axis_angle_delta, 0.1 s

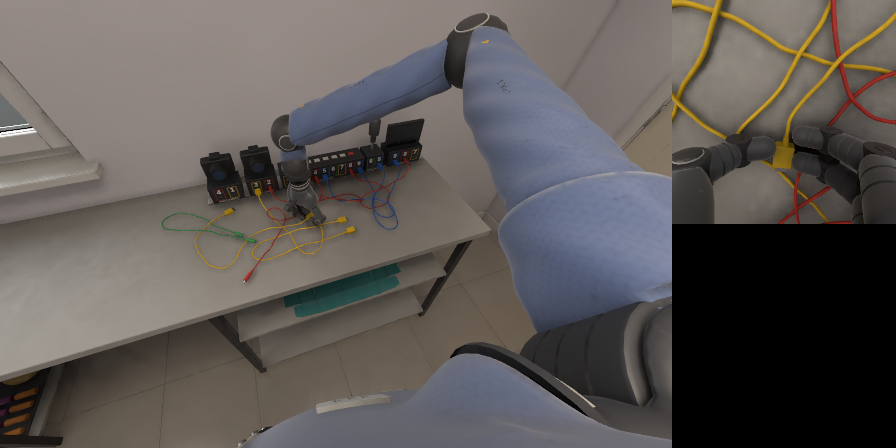R 766 -136 4, 9 -8 -99, 83 56 3, 16, tips 0 -20 159, 15 18 160, -15 20 161. Base. Head -19 49. Camera 132 -30 707, 62 -21 -76, -32 -95 0

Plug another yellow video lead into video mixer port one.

position: 0.0 0.0 0.0; gripper: 1.5; thumb: 0.0 -0.2 0.0; index: 0.0 -0.5 0.0; middle: 0.0 0.1 -0.1
